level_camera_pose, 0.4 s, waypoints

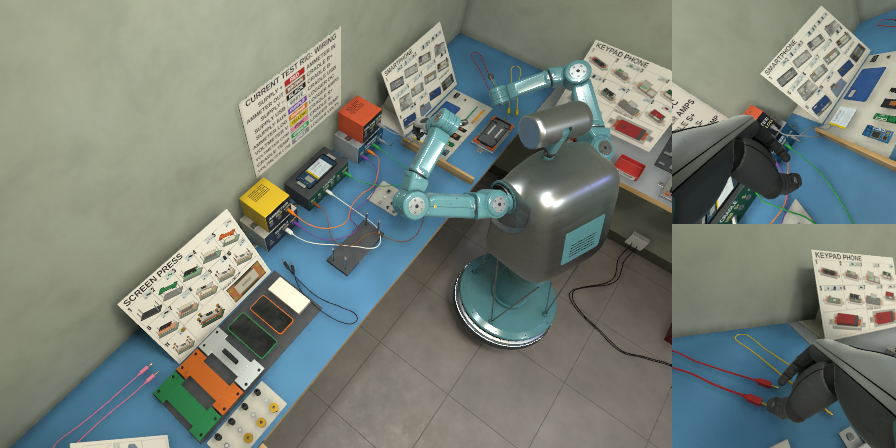R 718 1421 1557, -12 77 62, 98 0 19, 12, tips 15 28 125, 15 66 125, 7 43 74. L 303 1250 1141, 3 100 2, 53 0 -85, 11, tips 15 -28 124, 15 -65 126, 6 -43 74. Base. Camera 1474, -1 85 53, 100 1 0
R679855639488577562598500519012t500500500i500500500m500500500 L576812535503600502553500415011t500500500i500500500m500500500 B500500500

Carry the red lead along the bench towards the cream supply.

R677863650489577563599501516011i499501500
